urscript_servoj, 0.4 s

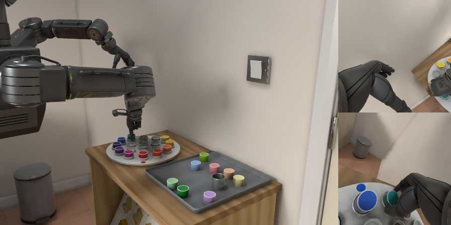R joints 85 2 -113 73 85 -30 11, 522 142 34, 0 0 -100, 42 91 0, 21, tips 12 16 105, 12 61 106, 5 38 53, -8 36 47, -18 36 42. L joints 129 54 -116 112 81 -67 60, 535 217 303, 0 0 -100, -100 0 0, 81, tips 13 10 103, 18 -89 104, 3 -90 105, -11 -90 102, -24 -88 86. Torso joints 744. Base. Camera -52 -960 481, 55 79 -27, 82 -58 -1
servoj([1.4864, 0.0387, -1.9689, 1.2679, 1.4862, -0.5242, 0.1856]) # right
rq_move(190) # right
set_thumb([0.012, 0.016, 0.105]) # right
set_index([0.012, 0.061, 0.106]) # right
set_middle([0.005, 0.038, 0.053]) # right
set_ring([-0.008, 0.036, 0.047]) # right
set_little([-0.018, 0.036, 0.042]) # right
servoj([2.2467, 0.9382, -2.0254, 1.9501, 1.4190, -1.1658, 1.0388]) # left
rq_move(0) # left
set_thumb([0.013, 0.010, 0.103]) # left
set_index([0.018, -0.089, 0.104]) # left
set_middle([0.003, -0.090, 0.105]) # left
set_ring([-0.011, -0.090, 0.102]) # left
set_little([-0.024, -0.088, 0.086]) # left
set_torso([0.744])
set_base([0.000, 0.000, 0.0000])

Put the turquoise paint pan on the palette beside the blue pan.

servoj([1.5484, 0.1162, -1.9571, 1.3873, 1.4717, -0.5487, 0.2288]) # right
rq_move(165) # right
set_thumb([0.012, 0.011, 0.105]) # right
set_index([0.012, 0.067, 0.106]) # right
set_middle([0.005, 0.037, 0.057]) # right
set_ring([-0.008, 0.035, 0.050]) # right
set_little([-0.018, 0.035, 0.045]) # right
servoj([2.2473, 0.9378, -2.0251, 1.9511, 1.4190, -1.1666, 1.0400]) # left
